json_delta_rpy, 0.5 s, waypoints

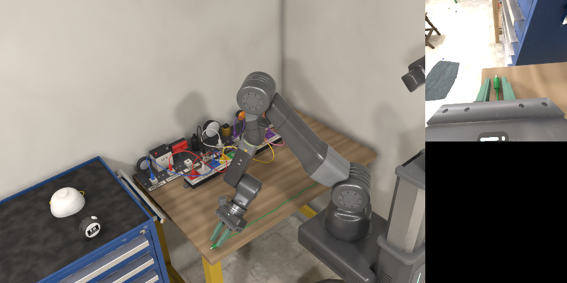R 323 366 29, -1 73 -68, 100 1 0, 25. Base. Camera -547 873 1205, 68 -42 -59, -58 -81 -9

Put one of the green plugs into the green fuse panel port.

{"arm": {"position": {"x": 0.0, "y": 0.0, "z": -12.0}, "rotation": {"roll": 0.1, "pitch": 0.0, "yaw": 0.1}, "grip": 0.00}, "base": {"forward": 0.1, "left": 0.0, "turn_left": 0.0}}
